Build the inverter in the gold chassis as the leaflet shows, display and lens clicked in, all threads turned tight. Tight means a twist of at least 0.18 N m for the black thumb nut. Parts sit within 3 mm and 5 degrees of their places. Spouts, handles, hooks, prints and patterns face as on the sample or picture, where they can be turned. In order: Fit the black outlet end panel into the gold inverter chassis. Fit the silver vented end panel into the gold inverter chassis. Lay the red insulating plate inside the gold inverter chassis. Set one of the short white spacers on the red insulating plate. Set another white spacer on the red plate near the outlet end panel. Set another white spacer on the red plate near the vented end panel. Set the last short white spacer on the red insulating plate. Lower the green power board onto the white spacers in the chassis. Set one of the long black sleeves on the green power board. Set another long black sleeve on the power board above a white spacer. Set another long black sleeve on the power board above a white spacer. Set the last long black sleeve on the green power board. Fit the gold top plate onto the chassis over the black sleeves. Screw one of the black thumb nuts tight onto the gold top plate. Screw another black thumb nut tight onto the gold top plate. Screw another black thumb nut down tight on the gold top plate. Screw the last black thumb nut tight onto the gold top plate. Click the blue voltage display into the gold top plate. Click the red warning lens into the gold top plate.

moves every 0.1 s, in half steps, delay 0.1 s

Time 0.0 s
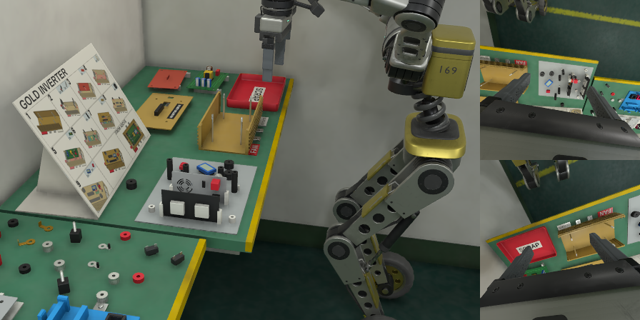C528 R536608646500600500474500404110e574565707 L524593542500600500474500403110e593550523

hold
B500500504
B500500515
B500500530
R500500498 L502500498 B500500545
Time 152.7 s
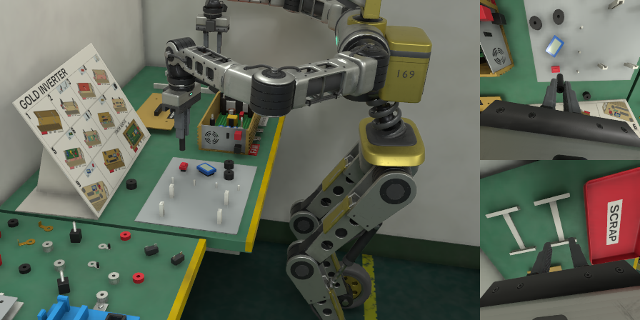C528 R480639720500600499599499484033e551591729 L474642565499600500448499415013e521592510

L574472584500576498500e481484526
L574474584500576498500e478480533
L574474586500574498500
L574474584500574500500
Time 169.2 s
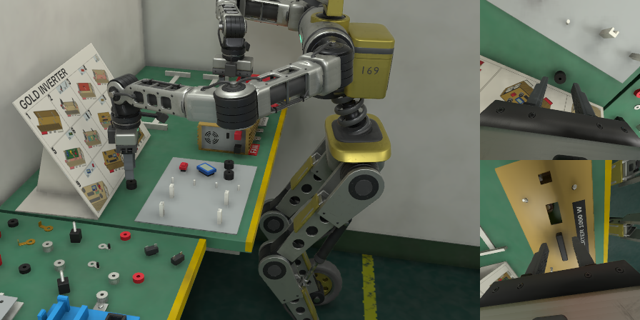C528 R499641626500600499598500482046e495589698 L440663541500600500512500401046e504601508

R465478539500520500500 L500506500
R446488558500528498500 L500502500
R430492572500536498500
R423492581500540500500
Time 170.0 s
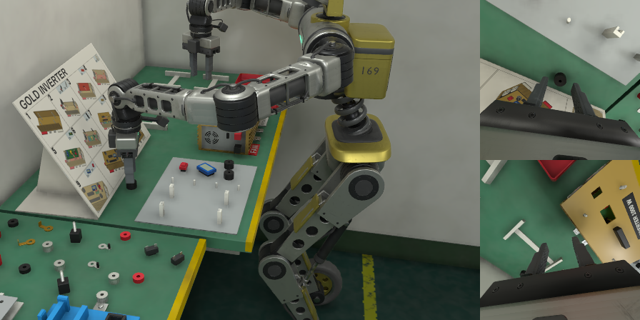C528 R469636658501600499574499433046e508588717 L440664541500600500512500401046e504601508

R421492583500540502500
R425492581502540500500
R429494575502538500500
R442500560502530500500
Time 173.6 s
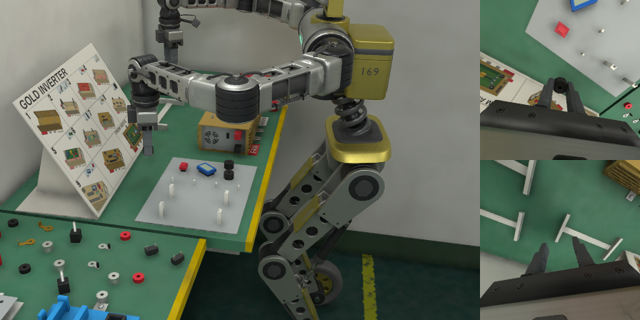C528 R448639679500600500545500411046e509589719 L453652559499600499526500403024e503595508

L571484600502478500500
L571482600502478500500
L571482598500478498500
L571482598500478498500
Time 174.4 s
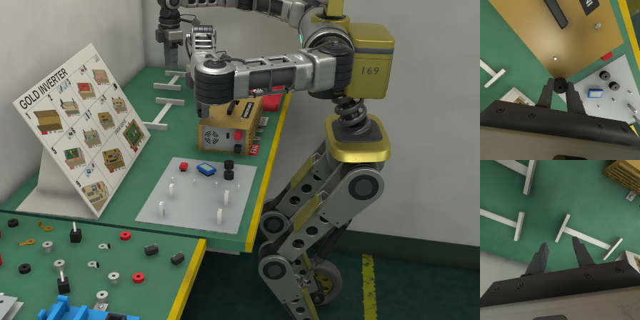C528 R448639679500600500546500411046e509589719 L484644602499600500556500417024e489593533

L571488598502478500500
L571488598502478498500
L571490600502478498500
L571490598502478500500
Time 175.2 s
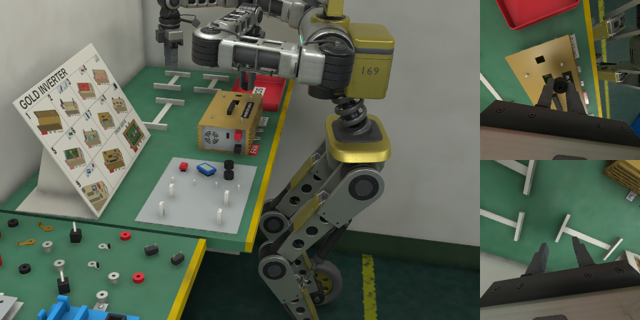C528 R448639679500600500546500411046e509589719 L513640642499600499578500438024e488589575

L508530510
L502534502
L500522500
L498510500
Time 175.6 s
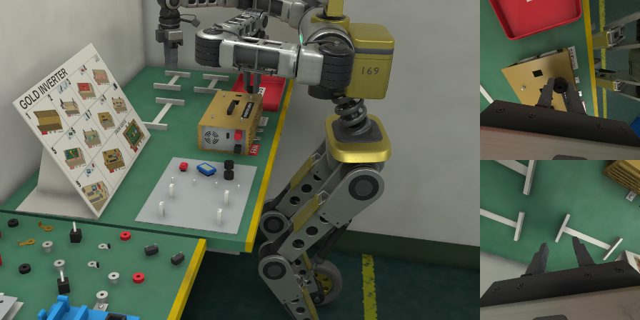C528 R448639679500600500546500411046e509589719 L515646644499600500579500439024e488592577

hold
hold
hold
L500502500
L498506500
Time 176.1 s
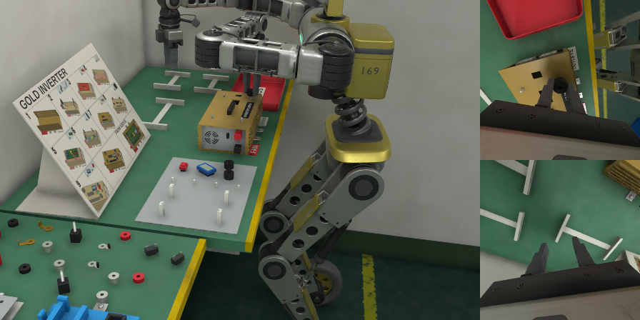C528 R448639679500600500546500411046e509589719 L514647644499600500579501439024e488592577

L498516500
L500520500
L500520500
L500512500
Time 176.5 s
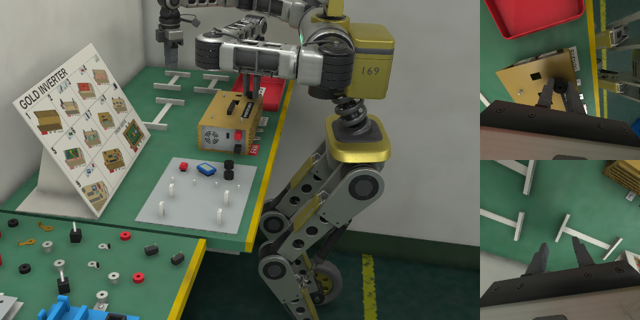C528 R448639679500600500546500411046e509589719 L514650644500600500579500439024e488594577

hold
hold
L500506500500546500500
L500506500500592500500
L500506500500610500500
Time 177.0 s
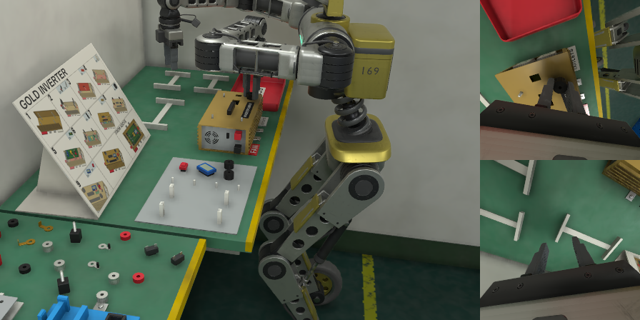C528 R448639679500600500546500411046e509589719 L514650644499600500564500423024e488594577

L500506500500612500500
L500506500500614500500
L500506500500614500500e500496500
L500506498500612500500
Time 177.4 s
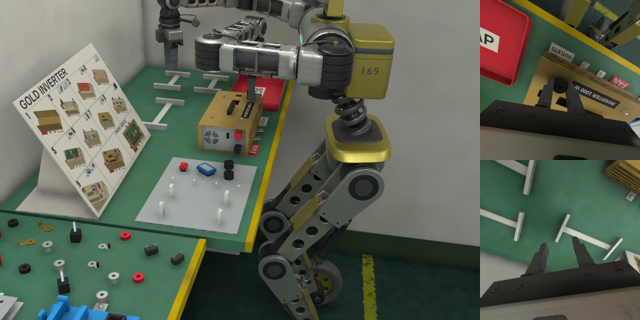C528 R448639679500600500546500411046e509589719 L514650644500600500486500401024e488594577

L500506498498612500500
L500506498498614500500
L500504498500614500500
L500504498498612500500
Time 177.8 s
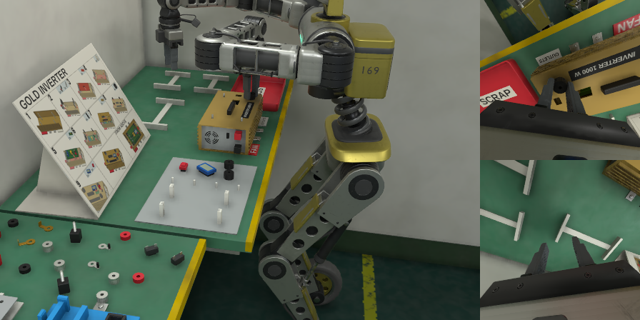C528 R448639679500600500546500411046e509589719 L514650644500600501417500444024e488594577

L500504498498612502500
L498504498500614502500e498496498
L498504496500614502500
L498504496500612502500
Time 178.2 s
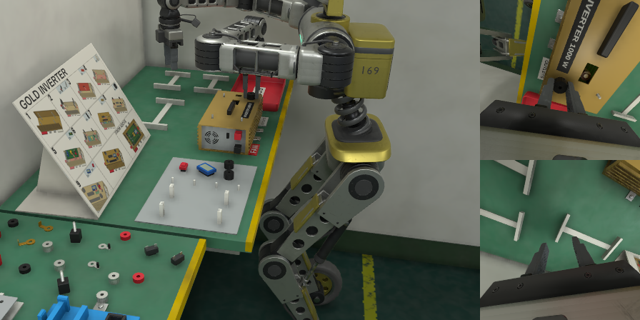C528 R449639679500600500546500411046e509589719 L514650644500600500403500525024e488594577

L498504498500612502500
L498504498500612502500
L496504498500612502500e498496498
L496504498500614502500
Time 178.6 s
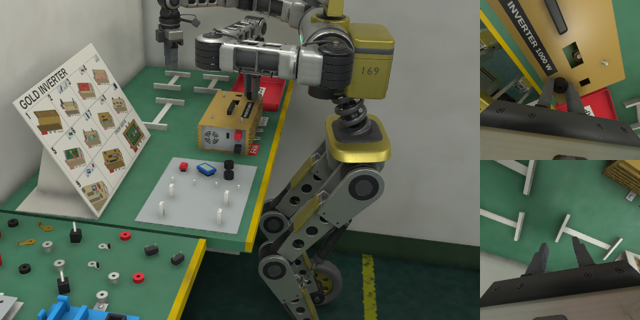C528 R448639679500600500546500411046e509589719 L515650644500600500462500593024e488593577

L496504498500614502500
L496504498500612502500
L496504498500612502500
L496504500500612502500
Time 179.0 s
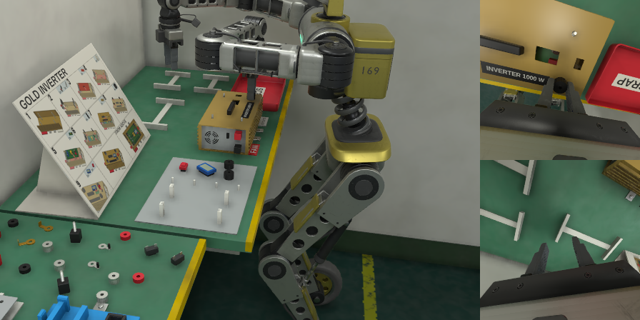C528 R449639679500600500546500411046e509589719 L515650644500600500544500590024e488594577

L496504500500612502500e498496498
L496504500502612500500
L496504500500614500500
L498504500502614500500
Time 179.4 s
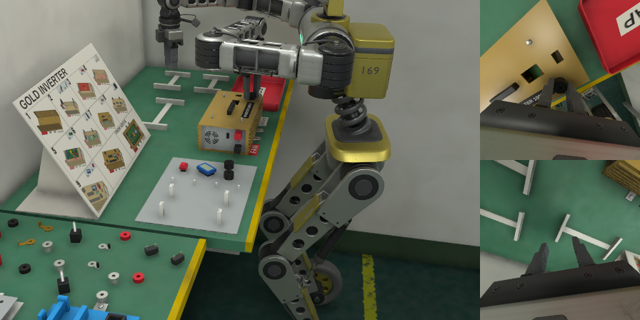C528 R449639679500600500546500411046e509589719 L514650644500600500596500528024e488593577

L498504500502604500514
L498504502500566500500
hold
L500500500502504500500
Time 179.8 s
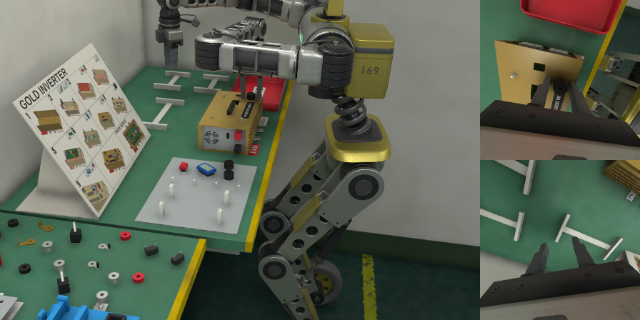C528 R448639679500600500546500411046e509589719 L514650644500600500598500478038e488594577

L500500500502494500500
L500498500500454500500e498494500
L500498500500412500500
L500500500500392500500
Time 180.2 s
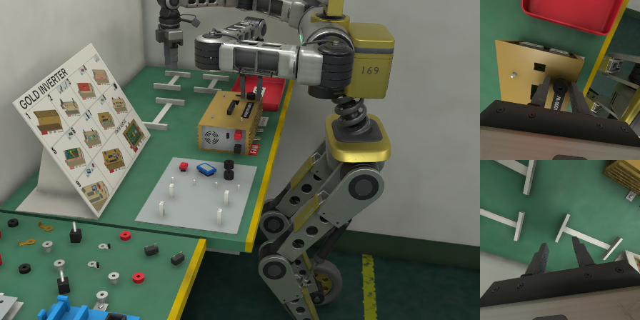C528 R448639679500600500546500411046e509589719 L514650644500600500600500501038e488593577

L500500500500388500500
L500500502500388500500e498498502
L500500500500388500500
L500500500500388500500
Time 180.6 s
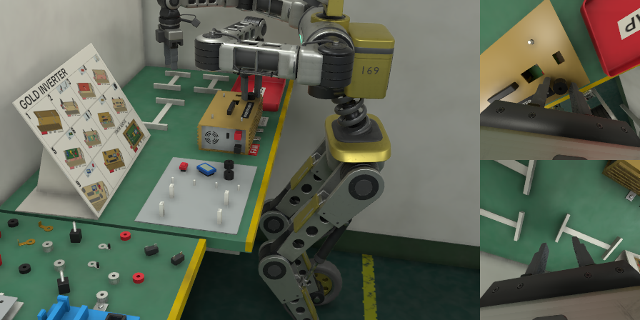C528 R448639679500600500546500411046e509589719 L514650644500600500566500575038e488593577

L500500500500388500500
L500500500500390500500e500498502
L500500500500390500500
L500500500500388500500
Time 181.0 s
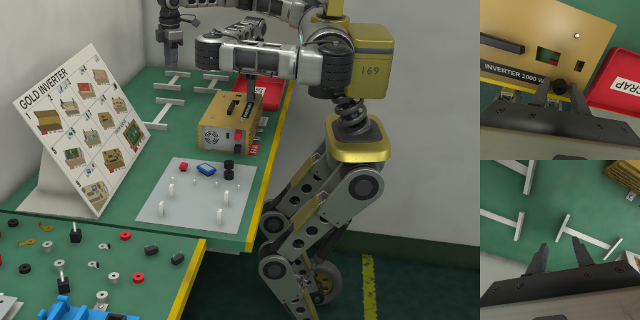C528 R448639679500600500546500411046e509589719 L514650644500600500489500599038e488593577

L500500500500388500500e498498500
L500500500500388500500
L500500500500388500500
L500502500500388500500
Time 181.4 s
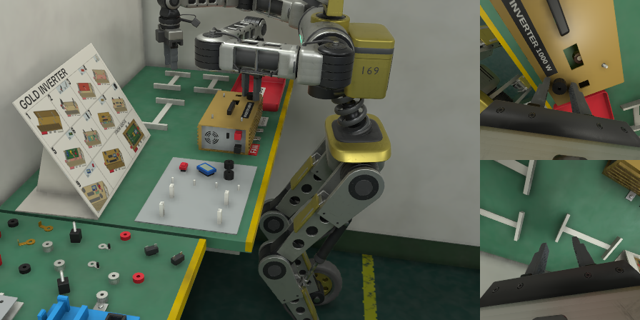C528 R448639679500600500546500411046e509589719 L514650644500600500419500558038e488594577

L500500500500390500500
L500500500500390500500e500496502
L500500500500388500500
L500500500500388500500
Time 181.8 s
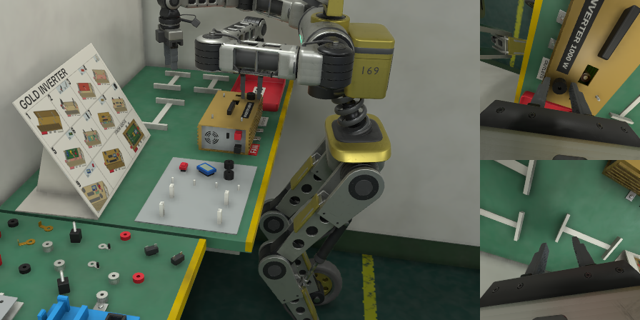C528 R448639679500600500546500411046e509589719 L514650644500600500402500479038e488594577

L500500500502388500500
L500500500502388500500
L500500500500388500500e498494500
L500500500500390500500
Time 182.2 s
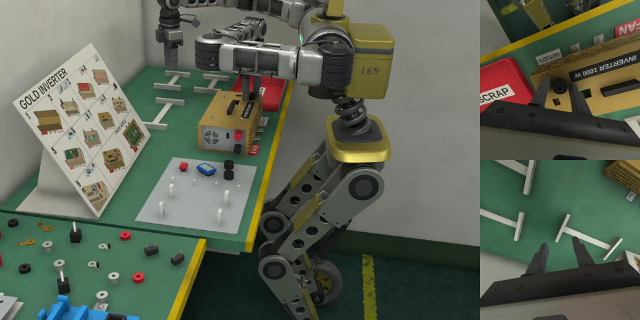C528 R448639679500600500546500411046e509589719 L514650644500600500450500413038e488594577

L500500500500390500500
L500500500500388500500
L500500500500388500500
L500500500502388500500
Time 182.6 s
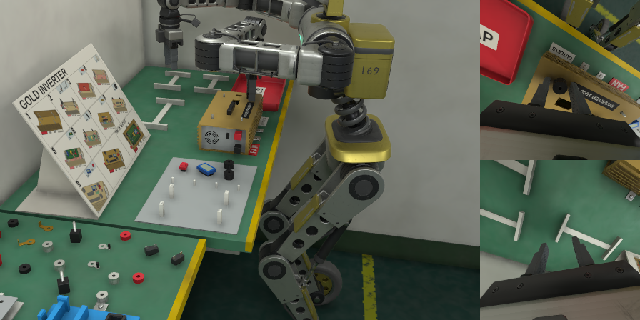C528 R448639679500600500546500411046e509589719 L514650644499600500541500409038e488594577

L500500500502396500500
L500500500500436500500e500494502
L500500500500476500500
L500500500500496500500
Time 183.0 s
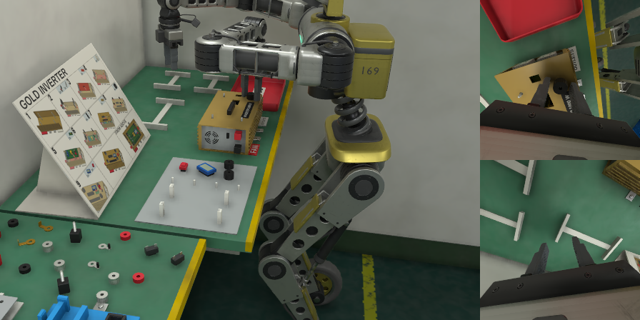C528 R448639679500600500546500411046e509589719 L514650644499600500580501440038e488594577

L500500500500500500462
hold
hold
hold
